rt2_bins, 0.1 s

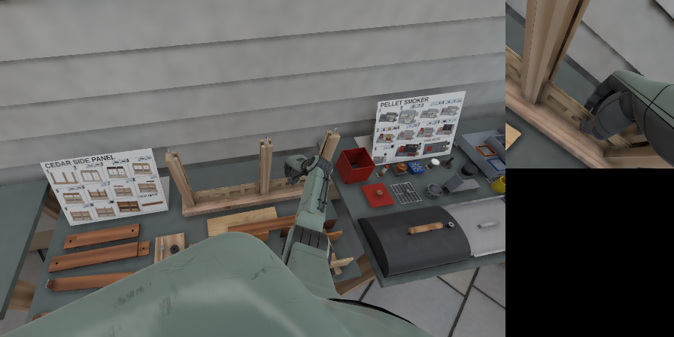R 491 530 794, -2 1 -100, 18 98 0, 16, tips 19 36 149, 27 72 150, 5 71 149, -16 68 145. Base. Head 63 54. Camera 63 66 1696, 27 53 -81, 89 -45 0

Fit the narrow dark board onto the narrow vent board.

0 128 127 138 128 128 128 206 128 129 128 128 128 128 128 128 128 128 128 128 128 128 128 128 128
